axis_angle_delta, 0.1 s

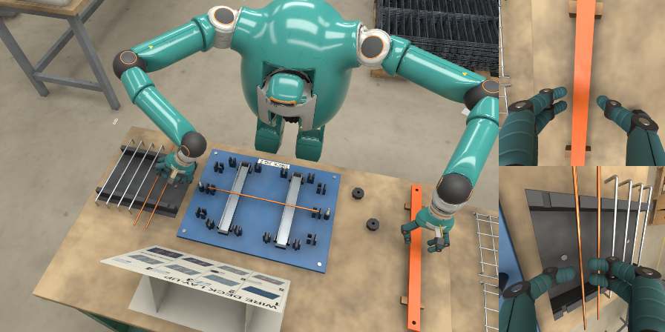R 448 -312 55, 0 -50 -87, -1 -87 50, 16, tips 0 -17 129, 12 16 130, -12 16 131. L 486 465 58, 16 0 -99, 0 -100 0, 44, tips 0 31 145, 12 -30 147, -12 -30 147. Base. Camera 1001 147 1045, -54 -18 -82, -26 96 -4

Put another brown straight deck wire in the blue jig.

right position: 0.0 -0.3 -0.6; gripper: 1.6; thumb: 0.0 0.0 0.0; index: 0.0 0.0 0.0; middle: 0.0 0.0 0.0
left position: 0.0 0.0 0.0; gripper: 4.4; thumb: 0.0 0.0 0.0; index: 0.0 0.0 0.0; middle: 0.0 0.0 0.0
